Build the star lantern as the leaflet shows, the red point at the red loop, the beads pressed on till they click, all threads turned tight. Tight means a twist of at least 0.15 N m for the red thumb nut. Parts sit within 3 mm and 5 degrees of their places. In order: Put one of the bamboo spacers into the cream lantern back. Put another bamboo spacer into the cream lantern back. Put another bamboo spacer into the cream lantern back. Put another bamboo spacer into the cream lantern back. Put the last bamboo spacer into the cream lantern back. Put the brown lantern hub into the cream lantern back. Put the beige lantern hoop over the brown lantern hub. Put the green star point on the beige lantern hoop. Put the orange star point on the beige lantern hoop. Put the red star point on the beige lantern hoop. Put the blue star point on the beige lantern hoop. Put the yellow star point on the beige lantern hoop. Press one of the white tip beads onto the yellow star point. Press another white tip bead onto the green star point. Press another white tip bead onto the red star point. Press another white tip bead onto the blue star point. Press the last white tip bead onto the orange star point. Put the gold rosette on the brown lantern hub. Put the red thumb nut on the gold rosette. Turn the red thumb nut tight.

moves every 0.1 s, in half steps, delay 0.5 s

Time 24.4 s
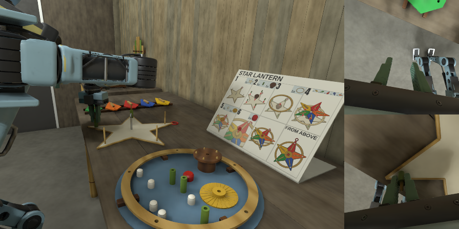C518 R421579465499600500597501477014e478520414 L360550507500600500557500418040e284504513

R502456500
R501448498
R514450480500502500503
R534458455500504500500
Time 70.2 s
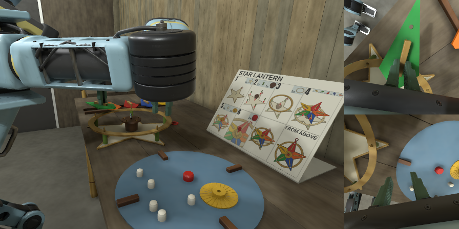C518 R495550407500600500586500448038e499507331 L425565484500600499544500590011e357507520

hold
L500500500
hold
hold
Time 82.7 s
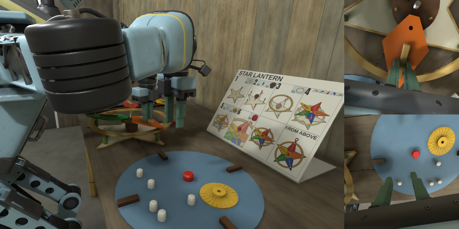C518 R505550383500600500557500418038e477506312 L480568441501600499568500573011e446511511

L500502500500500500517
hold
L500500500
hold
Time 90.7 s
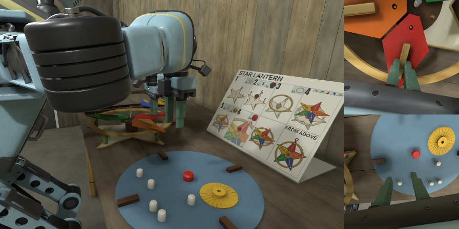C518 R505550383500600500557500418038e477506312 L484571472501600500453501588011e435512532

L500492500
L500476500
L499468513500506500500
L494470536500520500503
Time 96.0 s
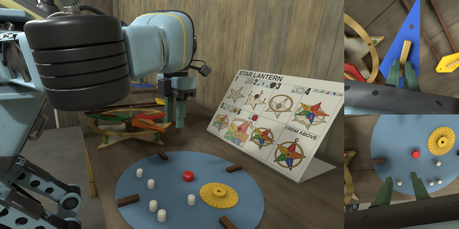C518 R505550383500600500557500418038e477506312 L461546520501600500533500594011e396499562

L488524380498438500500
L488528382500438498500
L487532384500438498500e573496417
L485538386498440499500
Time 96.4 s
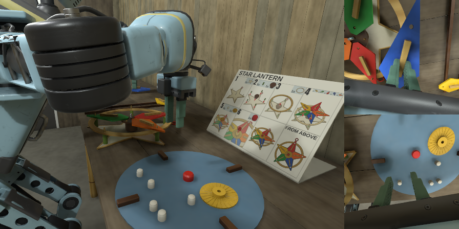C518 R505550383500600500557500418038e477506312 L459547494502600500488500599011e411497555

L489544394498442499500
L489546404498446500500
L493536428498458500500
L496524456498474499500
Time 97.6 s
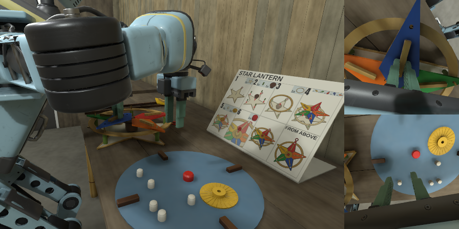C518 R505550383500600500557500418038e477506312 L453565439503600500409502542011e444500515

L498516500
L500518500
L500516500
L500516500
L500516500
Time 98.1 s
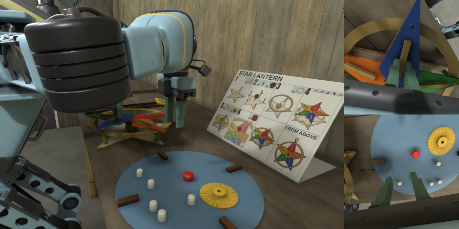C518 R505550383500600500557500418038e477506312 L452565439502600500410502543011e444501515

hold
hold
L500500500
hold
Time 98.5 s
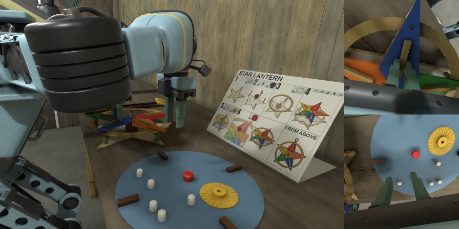C518 R505550383500600500557500418038e477506312 L452569439502600500410502543011e444503515

L500500500500500500517
hold
hold
hold
L500498500
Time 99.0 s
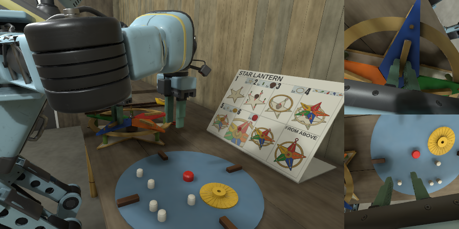C518 R505550383500600500557500418038e477506312 L452571439502600500410502543011e444504515

L500486500
L501474504
L505470519500510500503
L512474540500522500500
L522482575500536502500
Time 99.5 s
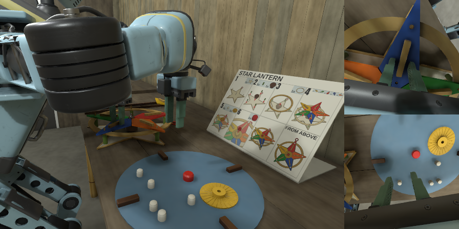C518 R505550383500600500557500418038e477506312 L452571439502600500410502543028e444504515

L528488602500546502500e453492585
L532494616500554502500e442494592
L532500618500556500500e436500587
L532504618502556500500e436504577
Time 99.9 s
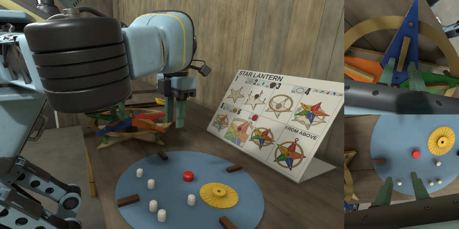C518 R505550383500600500557500418038e477506312 L452566441503600500411502545031e443501517

L532504618502556501500e438506566
L534504617502556501500e440508558
L532508618500556502500e440508551
L532508618500558500500
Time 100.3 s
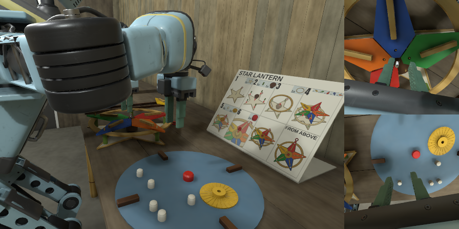C518 R505550383500600500557500418038e477506312 L458563460502600500430501571031e434500533

L535508619500558500500
L533510620502556500500
L534508617502556500500
L534508617500556500500
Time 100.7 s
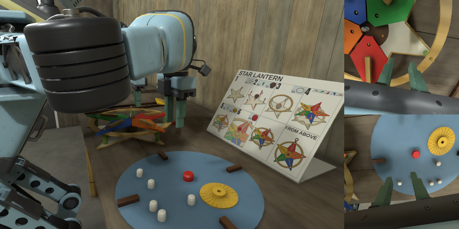C518 R505550383500600500557500418038e477506312 L465564486501600500465500593031e420501548

L534506617500556500500
L532506618500558500500
L532508618502558500500e502502500
L534508617502558500500
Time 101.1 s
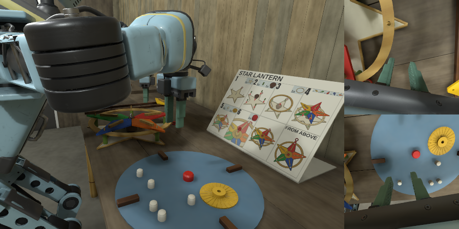C518 R505550383500600500557500418038e476506312 L472566512501600500506500600031e409503556

L536504617500556500500
L533506611500554500500
L530504602502550500500
L524502576502538500500
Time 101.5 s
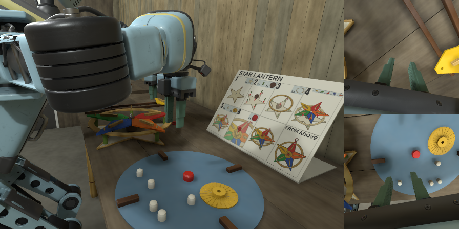C518 R505550383500600500557500418038e477506312 L479567537500600499546500589031e405506559

L516500550502526500500
L510498524502514500500
hold
L502500500
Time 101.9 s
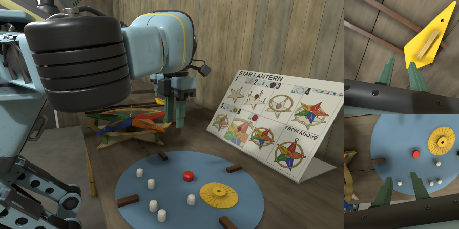C518 R505550383500600500557500418038e477506312 L486569563500600499577501563031e409507556

hold
L500502500
L500510498500500498500
L499524496
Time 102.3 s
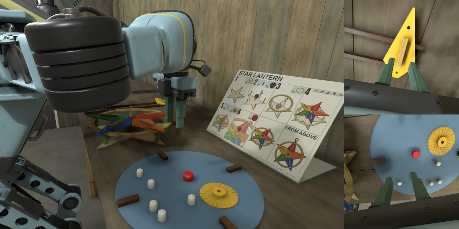C518 R505550383500600500557500418038e477506312 L489569575500600500589501546031e416509552

L499536494500500498500
L499544494500502498500
L500540498
L500532500500500498469
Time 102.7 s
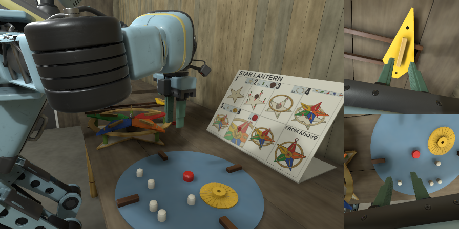C518 R505550383500600500557500418038e477506312 L489569575500600500589500546031e416509552

L500518500
hold
hold
hold
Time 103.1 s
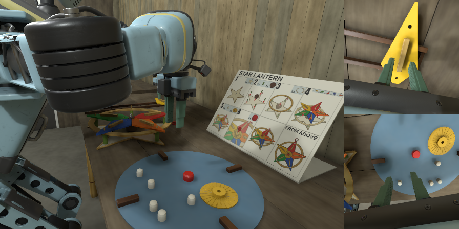C518 R505550383500600500557500418038e477506312 L489577574501600500589499545031e415512553

hold
L500488498
L498474490
L489462462500504500500
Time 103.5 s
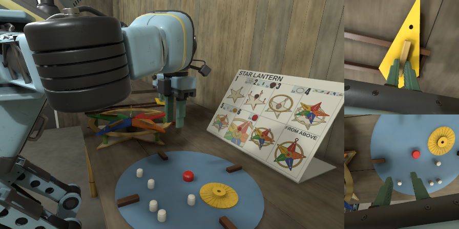C518 R505550383500600500557500418038e477506312 L489581574502600500589498545011e415514553

L477458429500508502500
L467460403500510502500e457468527
L461466388498510500500
L459472378498510500500
L458476376499510502500
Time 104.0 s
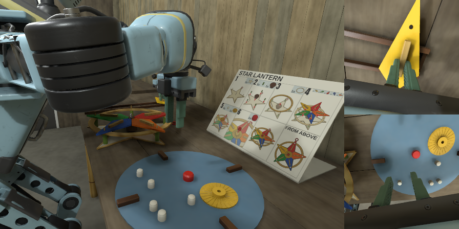C518 R505550383500600500557500418038e477506312 L489578573502600500589498545011e414513553

L458480376499512502500
L458484374499512502500
L458486374500510500500e518484490
L458488374500510500500
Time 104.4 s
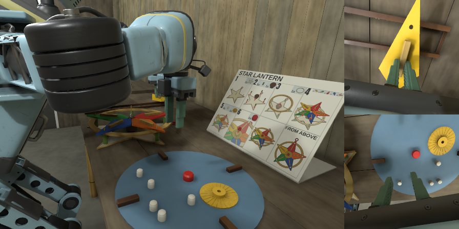C518 R505550383500600500557500418038e477506312 L482570554502600500592498539011e405507559

L458490374499512502500
L460494374499512502500
L460498376500510500500
L462502384500510500500e556492460
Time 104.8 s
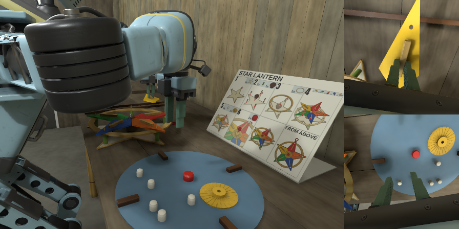C518 R505550383500600500557500418038e477506312 L474565528502600500595499532011e403505560

L470504410500508500500
L480504441498506500500
L489504472
hold
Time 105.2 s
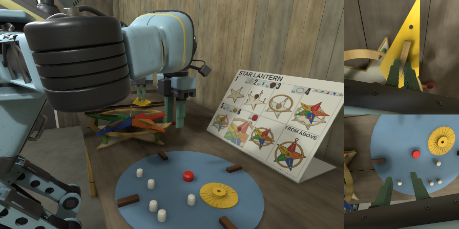C518 R505550383500600500557500418038e477506312 L465563501501600500597499524011e410502555

hold
hold
L498504500
L494508501498498500500
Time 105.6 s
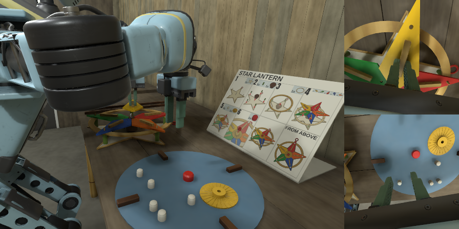C518 R505550383500600500557500418038e476506312 L458564481501600500598498518011e420502548

L494514501
L498518500
L500518500
L502516500
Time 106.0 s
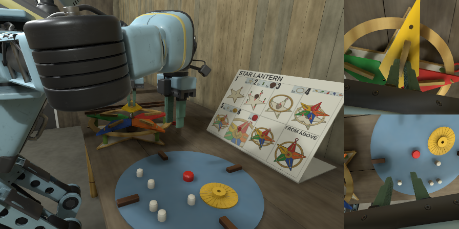C518 R505550383500600500557500418038e476506312 L458564480501600500598499518011e421502548

L500516500
L500514500
L500508500
hold
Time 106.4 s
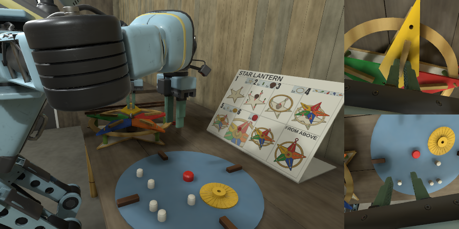C518 R505550383500600500557500418038e476506312 L457567480501600499598499519011e420504548

hold
L500500500500502498517
hold
L500500500500500500500
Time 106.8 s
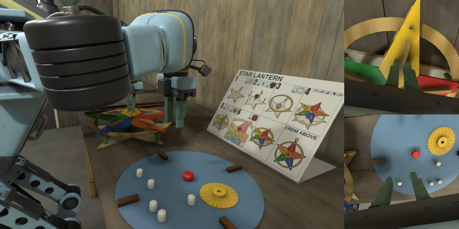C518 R505550383500600500557500418038e476506312 L457570480501600499598499519011e420506548

hold
hold
hold
R502498493500500500497 L500490502500502500500
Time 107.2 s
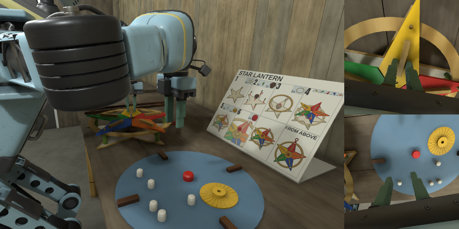C518 R505550383500600500557500418038e476506312 L457571480502600499598498518025e420506548

R506500482 L498476507500508500500
R510520465 L490462525500526500500
R515542449 L480456546500546500500
R516554439 L473456566502558500500
R518554436 L469460575502564501500
R515538449 L466464582500568502500e415484547
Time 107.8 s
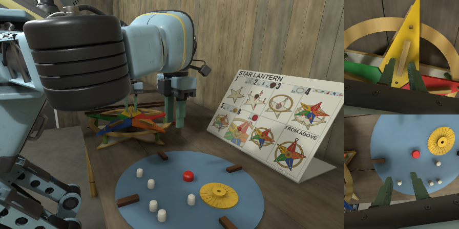C518 R505550383500600500557500418035e476506312 L457570480502600499598499518028e420505548

R511520467500498500500 L465468585500568502500e411486542
R506506482 L463472587500568502500
R502500493500500500500 L463476587500568500500
R500500500 L464480589502568500500
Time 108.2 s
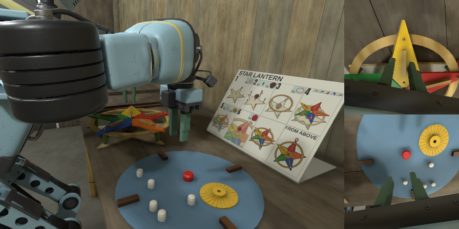C518 R508557373500600500557500418035e470508306 L454561489502600499599498488028e411501555

L463482587502568501500
L465484586500566502500
L468488582500562502500
L474494562500548502500
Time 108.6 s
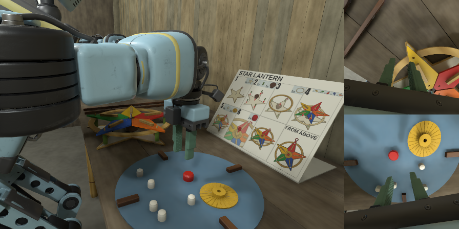C518 R510563365500600500557500418035e465509302 L446554507501600499581499442028e392499564

L483498539502532500500
L492500518502516500500
hold
hold
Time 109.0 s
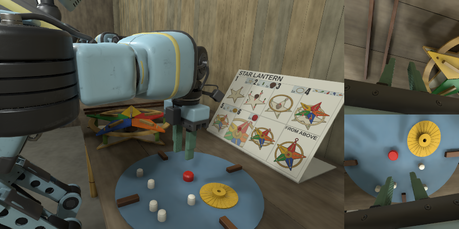C518 R510563365500600500557500418035e465509302 L438550526501600499543499410028e373501568

hold
hold
B496502501
B486508505
